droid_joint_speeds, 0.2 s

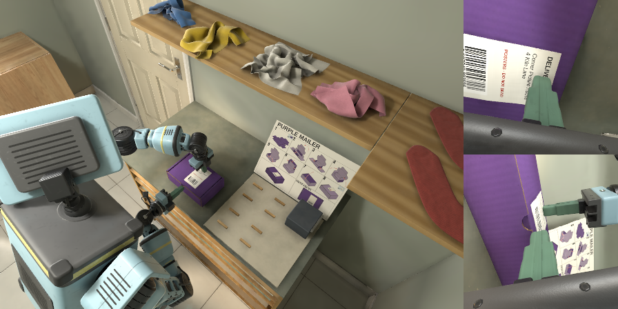R joints 38 6 -68 114 -60 -78 152, 447 21 928, 99 1 -11, 11 5 99, 0. L joints 107 6 -87 62 -100 87 146, 594 13 928, 7 -1 -100, 100 -2 7, 0. Torso joints 440. Base. Camera 91 -574 2015, 48 39 -79, 64 -77 1

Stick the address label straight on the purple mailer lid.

[-0.01, 0.30, -0.01, 0.10, 0.40, 0.33, -0.02, 1.00, -0.01, 0.00, 0.00, 0.00, 0.00, 0.00, 0.00, 1.00, 0.002, 0.000, 0.000, 0.00]
